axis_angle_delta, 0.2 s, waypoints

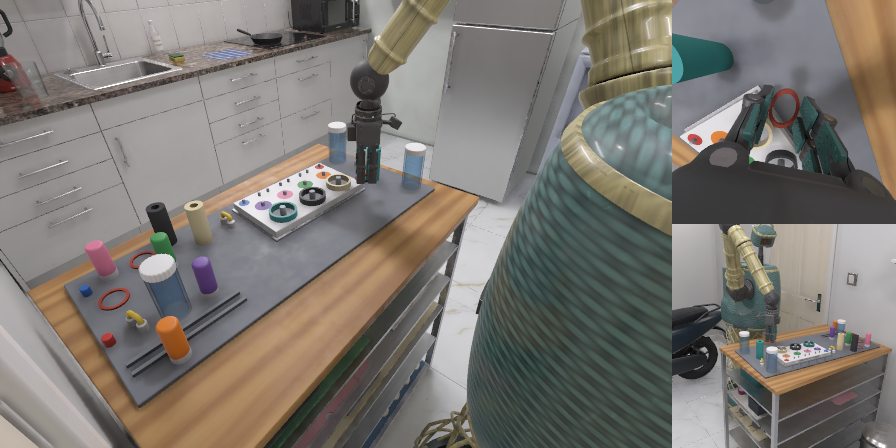R 586 -321 93, 0 0 -100, -56 83 0, 37. Base. Camera 168 403 546, 47 -65 -60, -82 -57 -2

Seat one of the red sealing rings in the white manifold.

position: 4.4 0.7 1.0; rotation: 0.00 0.00 1.00 5.0; gripper: 3.6
base: 0.0 0.0 0.0
